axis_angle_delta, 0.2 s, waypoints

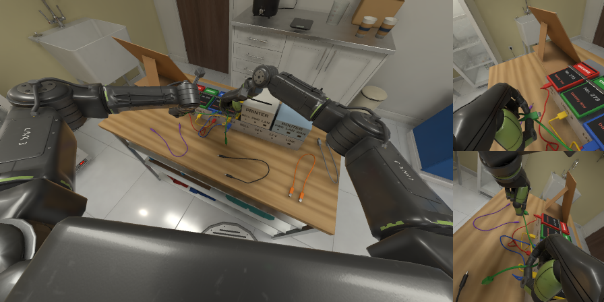R 566 61 140, -16 9 -98, 46 89 1, 0, tips 18 38 106, 19 51 108, 7 46 62, -10 44 55, -22 42 50. L 574 237 140, 37 -13 -92, -32 -95 1, 2, tips 17 -34 107, 18 -57 109, 7 -45 62, -10 -43 56, -22 -42 51. Base. Head 7 57. Camera 95 10 601, 54 7 -84, 12 -99 0

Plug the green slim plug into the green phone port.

right position: 0.4 0.6 0.0; rotation: -0.02 0.05 -1.00 2.5; thumb: 0.0 1.0 -0.5; index: 0.2 -0.9 -0.6; middle: 0.0 0.0 -0.1; ring: 0.0 0.0 0.0; little: 0.0 0.0 0.0
left position: 1.4 0.1 -5.0; rotation: -0.12 -0.96 0.25 0.2; gripper: 0.0; thumb: 0.3 -2.2 -1.4; index: 0.5 2.1 -1.7; middle: 0.0 0.0 0.1; ring: 0.0 0.1 0.0; little: 0.0 0.0 0.0
base: 0.0 0.0 0.0
